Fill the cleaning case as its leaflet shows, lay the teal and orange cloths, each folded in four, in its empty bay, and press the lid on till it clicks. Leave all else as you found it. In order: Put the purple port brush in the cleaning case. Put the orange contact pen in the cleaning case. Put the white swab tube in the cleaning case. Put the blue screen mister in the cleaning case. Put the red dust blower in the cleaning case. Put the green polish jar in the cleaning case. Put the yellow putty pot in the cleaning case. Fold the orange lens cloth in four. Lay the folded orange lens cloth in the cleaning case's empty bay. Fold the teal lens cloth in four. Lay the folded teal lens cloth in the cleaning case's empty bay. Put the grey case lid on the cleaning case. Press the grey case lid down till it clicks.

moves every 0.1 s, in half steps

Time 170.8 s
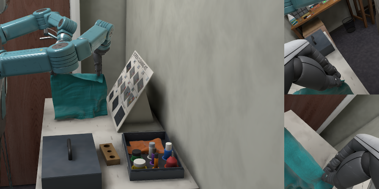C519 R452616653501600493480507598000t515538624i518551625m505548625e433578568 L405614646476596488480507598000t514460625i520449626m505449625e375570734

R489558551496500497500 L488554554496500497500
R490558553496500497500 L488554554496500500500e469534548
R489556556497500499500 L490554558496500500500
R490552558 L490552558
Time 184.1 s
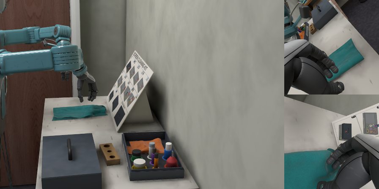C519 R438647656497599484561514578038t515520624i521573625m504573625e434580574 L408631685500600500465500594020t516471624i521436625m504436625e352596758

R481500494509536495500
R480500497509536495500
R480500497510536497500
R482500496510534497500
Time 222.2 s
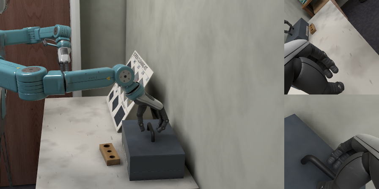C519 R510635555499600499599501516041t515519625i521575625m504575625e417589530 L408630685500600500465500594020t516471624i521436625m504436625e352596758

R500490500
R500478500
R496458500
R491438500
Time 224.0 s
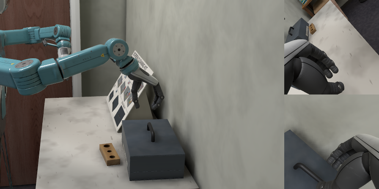C519 R505613555499600500599501516041t515519625i521575625m504575625e415584529 L408630685500600500465500594020t516471624i521436625m504436625e352596758

done
